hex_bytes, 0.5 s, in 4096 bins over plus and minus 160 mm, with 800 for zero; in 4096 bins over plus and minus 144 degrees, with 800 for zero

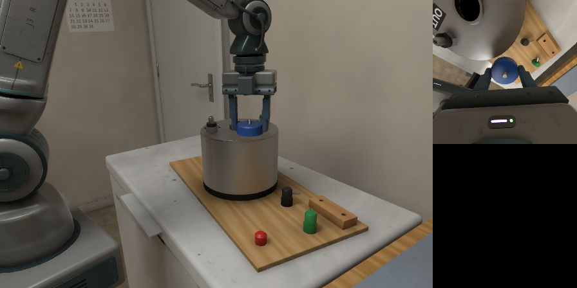R 67 194 675, 0 100 1, 96 0 -30, 59. Camera 416, -1 33 94, 100 4 0

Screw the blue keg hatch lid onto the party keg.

AEE6DD7898018025348DF
